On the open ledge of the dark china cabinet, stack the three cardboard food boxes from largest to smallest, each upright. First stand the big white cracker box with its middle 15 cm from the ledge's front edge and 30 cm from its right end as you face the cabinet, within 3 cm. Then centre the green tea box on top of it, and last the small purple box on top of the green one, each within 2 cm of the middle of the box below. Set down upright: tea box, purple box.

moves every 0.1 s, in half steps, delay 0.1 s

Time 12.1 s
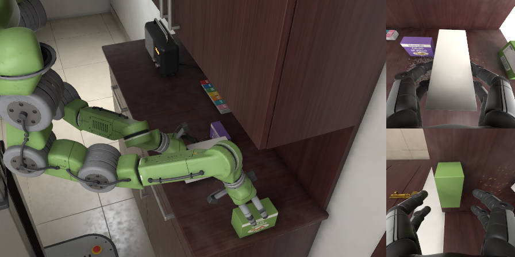C541 R545741438539591516462500592087t518448647i518551647m482551647r482449647e444696430 L509742487573561529536500407058t518538646i518464646m482464646r482538646e397707510

hold
hold
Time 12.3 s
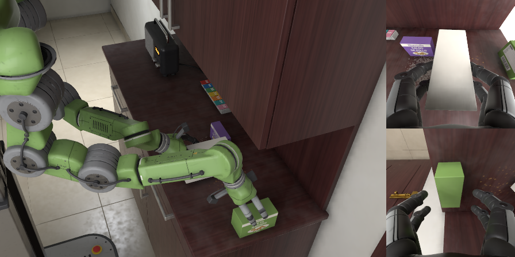C541 R545741437539591516462500592087t518448647i518551647m482551647r482449647e444696430 L509743487573562529536500407058t518538646i518464646m482464646r482538646e397707510

hold
L498500503
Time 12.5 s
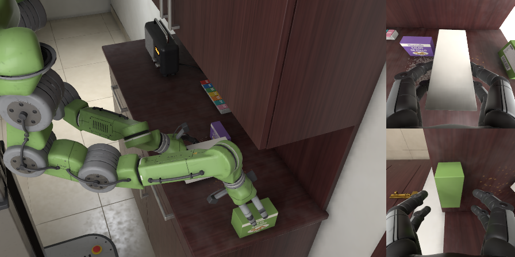C541 R545741437539591516462500592087t518448647i518551647m482551647r482449647e444696430 L509743487573561529536500407058t518538646i518464646m482464646r482538646e397707510

L498506503
L497510500
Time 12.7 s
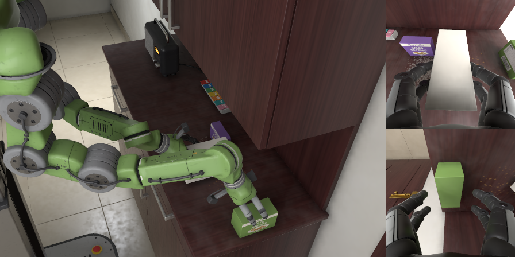C541 R545741437539591516462500592087t518448647i518551647m482551647r482449647e444696430 L509743488573561529536500407058t518538646i518464646m482464646r482538646e397707510

L497512500
L497512500
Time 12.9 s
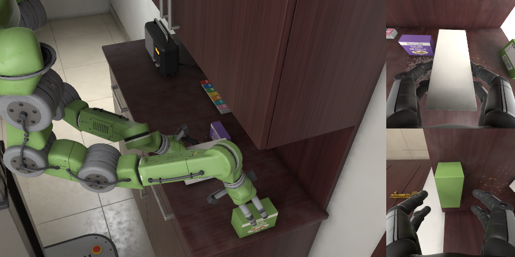C541 R545741438539591516462500592087t518448647i518551647m482551647r482449647e444696430 L509745487573561529537500407058t518538646i518464646m482464646r482538646e397708510

L497508500
L497502500
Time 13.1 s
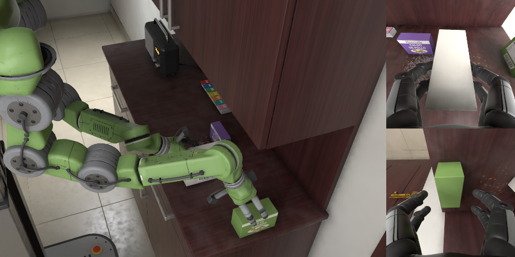C541 R545741437539591516462500592087t518448647i518551647m482551647r482449647e444696430 L509746487573562529537500407058t518538646i518464646m482464646r482538646e397708510

hold
hold
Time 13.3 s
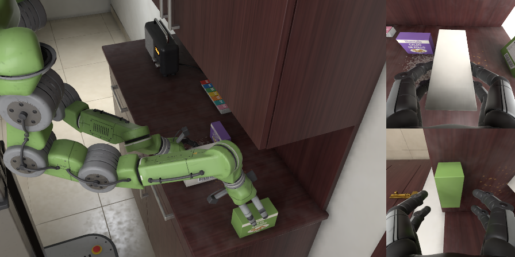C541 R545741437539591516462500592087t518448647i518551647m482551647r482449647e444696430 L509747487573561529536500407058t518538646i518464646m482464646r482538646e397708510

hold
hold
